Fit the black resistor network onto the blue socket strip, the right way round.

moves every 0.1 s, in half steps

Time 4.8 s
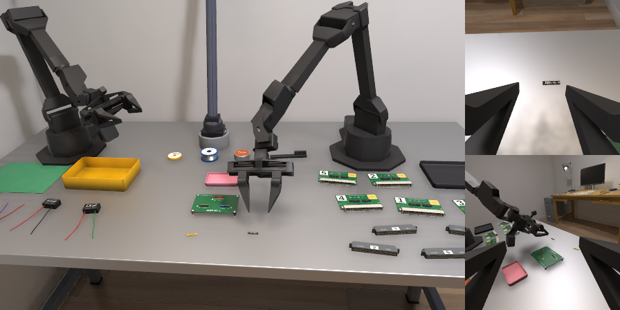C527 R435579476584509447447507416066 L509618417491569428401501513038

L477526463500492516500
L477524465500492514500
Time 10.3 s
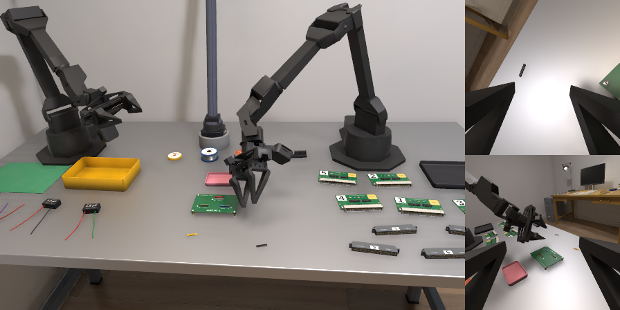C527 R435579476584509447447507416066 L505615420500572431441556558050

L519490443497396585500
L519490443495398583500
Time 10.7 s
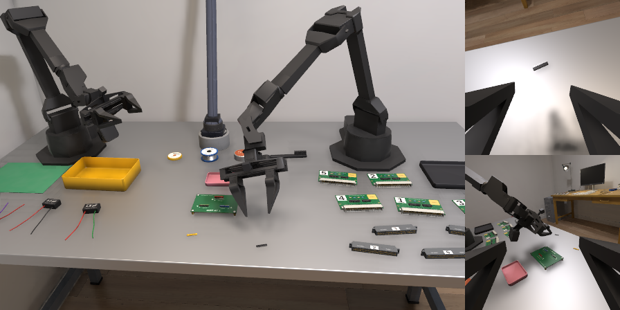C527 R435579476584509447447507416066 L509616412507573432402519510050

L506496455493440551500
L503496459493454537500
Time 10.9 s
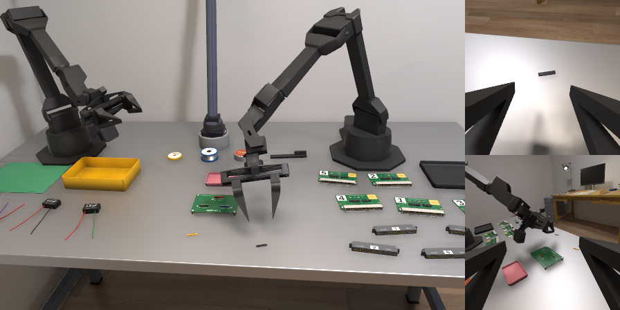C527 R435579476584509447447507416066 L510617409509573433400504491050

L497498464495472525500
L492500469
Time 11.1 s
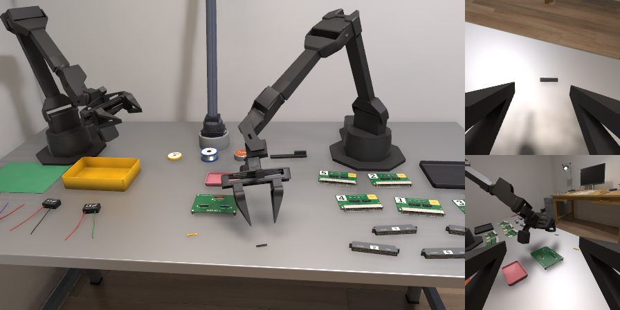C527 R435579476584509447447507416066 L510618407510574433402496481050

L490498473
L489494477
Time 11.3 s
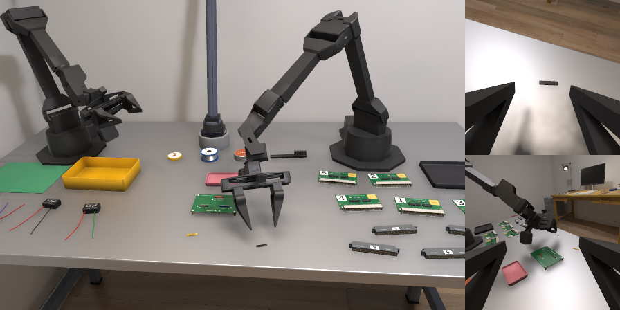C527 R435579476584509447447507416066 L510620406511574433402495479050

hold
L492486485
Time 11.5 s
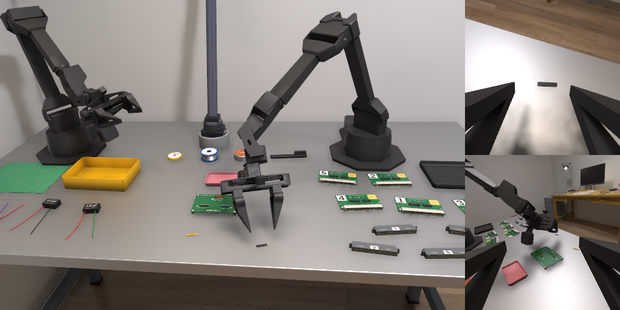C527 R435579476584509447447507416066 L510620405510574434402495479050

hold
hold
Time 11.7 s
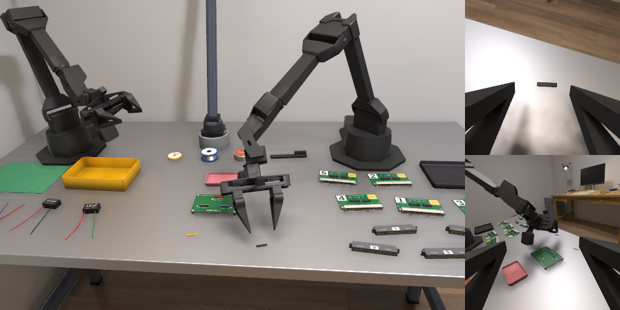C527 R435579476584509447447507416066 L510621405510574434402495479050

L491492481495498505481
L491500475
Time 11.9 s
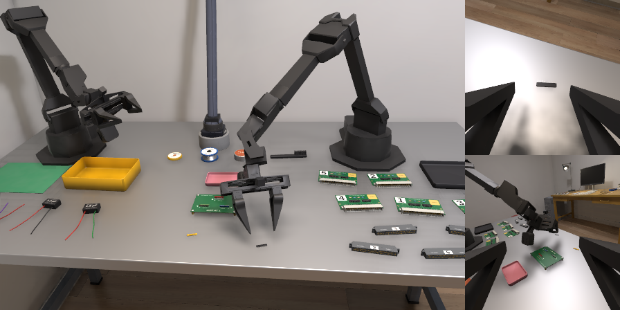C527 R435579476584509447447507416066 L510621404510574433402495479050

L490506473
L492504473
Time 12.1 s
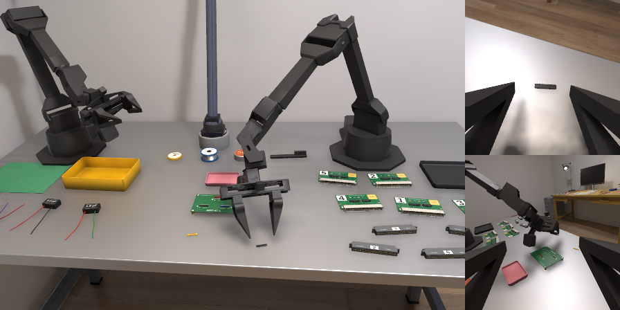C527 R435579476584509447447507416066 L510623403511574433402495479048

L491498477
L491492481
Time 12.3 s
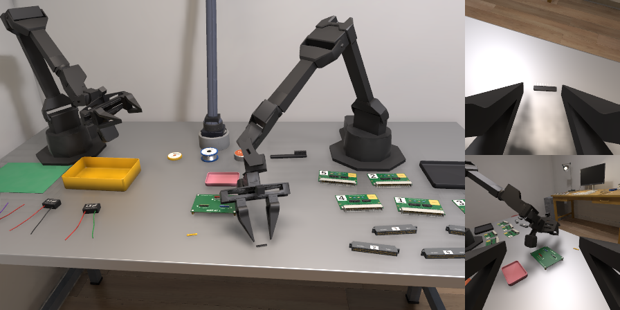C527 R435579476584509447447507416066 L510625402511574433402495478031

hold
hold
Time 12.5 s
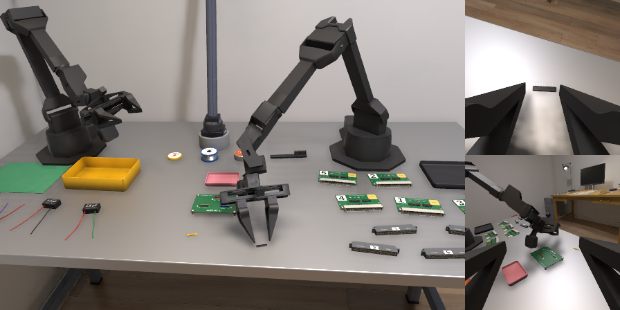C527 R435579476584509447447507416066 L509625402511574433402495479031

hold
L492482487
hold
L492486485
L492488483
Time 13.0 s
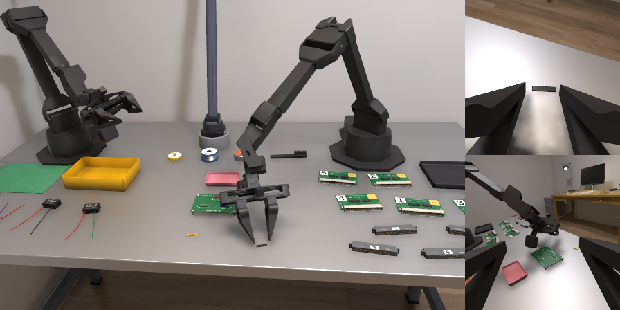C527 R435579476584509447447507416066 L509625402511574433402495479031

L491488481
L491486481
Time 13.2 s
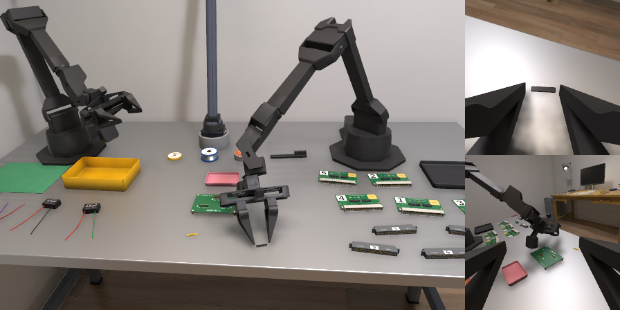C527 R435579476584509447447507416066 L509626401511574433402495479031

hold
hold
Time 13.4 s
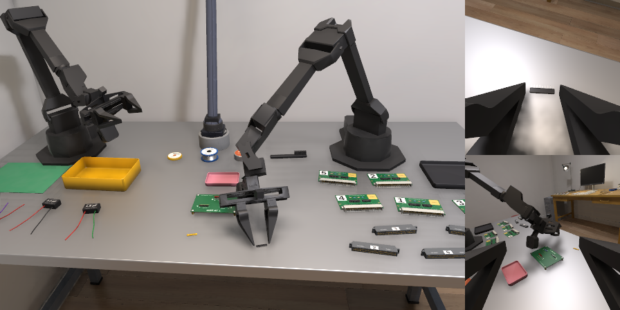C527 R435579476584509447447507416066 L509626401511574433402495479031

hold
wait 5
L494480489495500505489
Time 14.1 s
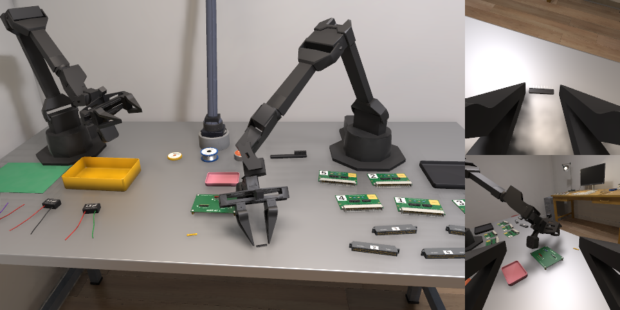C527 R435579476584509447447507416066 L509626401510574433402495479031

hold
hold
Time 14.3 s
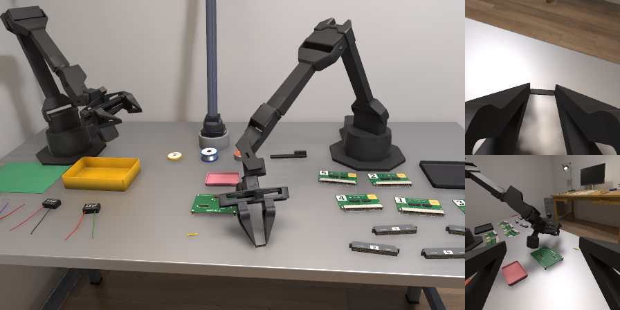C527 R435579476584509447447507416066 L509626401510573433402494479023

L495482491497500504495
L497482492
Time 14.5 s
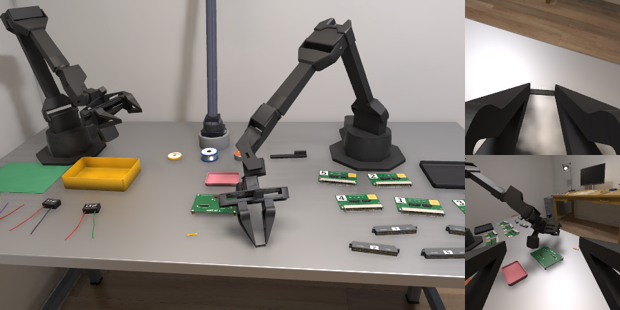C527 R435579476584509447447507416066 L509626401510573433402494479022

hold
hold
L497458494494504503500
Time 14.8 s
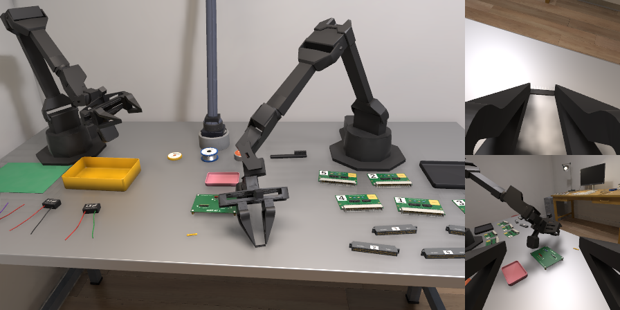C527 R435579476584509447447507416066 L509626400510573433402494479022

L499436494492512499500
L498424498491536477500
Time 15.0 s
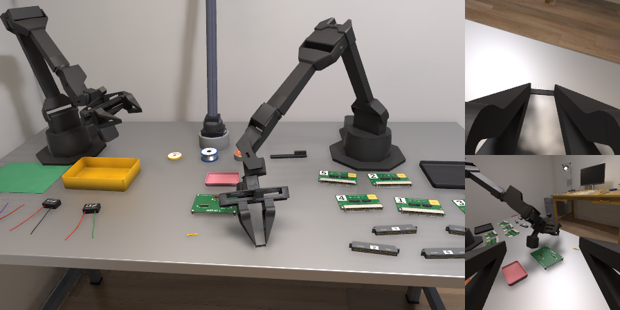C527 R435579476584509447447507416066 L509625401509573432402495481018

L494424503492560457500
L493442505494562450500
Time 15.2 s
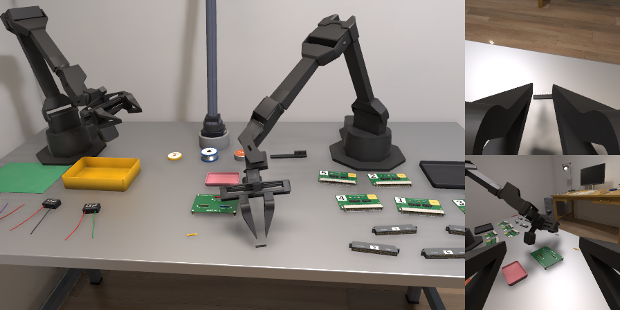C527 R435579476584509447447507416066 L509621401508571430400506495018

L491456505494542469500
hold
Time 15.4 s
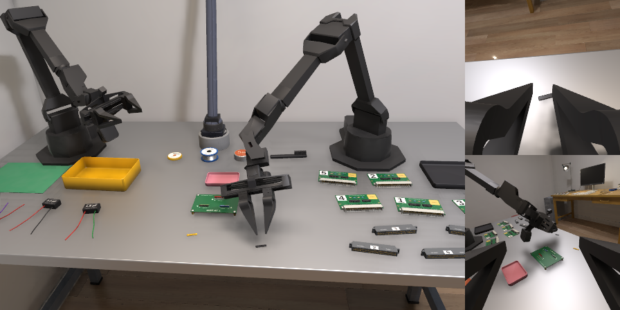C527 R435579476584509447447507416066 L509619401507570429402520510018

L490466499494508501503
hold
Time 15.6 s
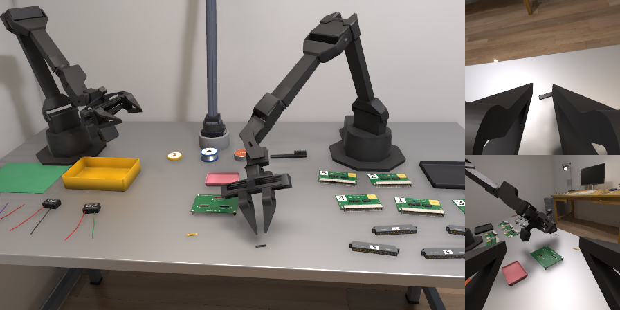C527 R435579476584509447447507416066 L509619401507570429403521512018

L493480495497500504513
L495490493496486519500
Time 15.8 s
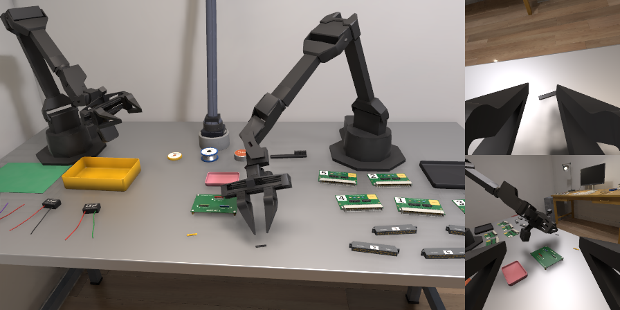C527 R435579476584509447447507416066 L509619401507570429403521512029

L495502491498468534500
L495512491499458542500
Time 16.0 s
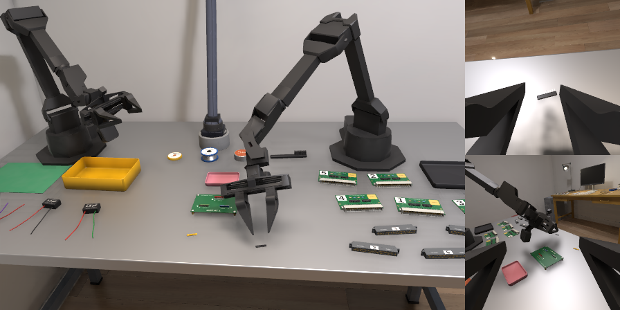C527 R435579476584509447447507416066 L509620402506570429401515506031

L496514488499460540500
L494506487498468533500
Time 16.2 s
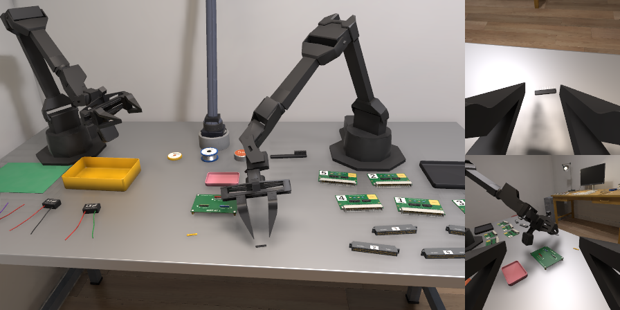C527 R435579476584509447447507416066 L509623402507572431400504493031

L494498487497478525500
L492492489496486517500
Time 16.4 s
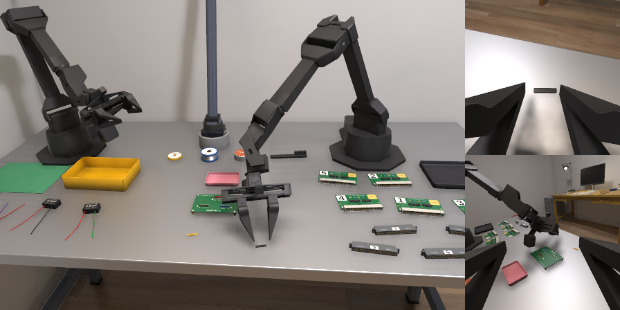C527 R435579476584509447447507416066 L509624401507572431401497486031

hold
hold
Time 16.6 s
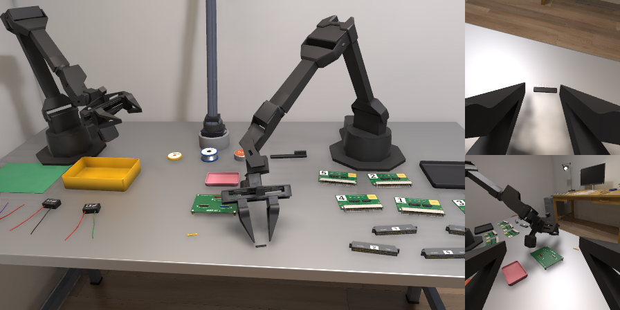C527 R435579476584509447447507416066 L510625401508573432402495483031

hold
L490486485
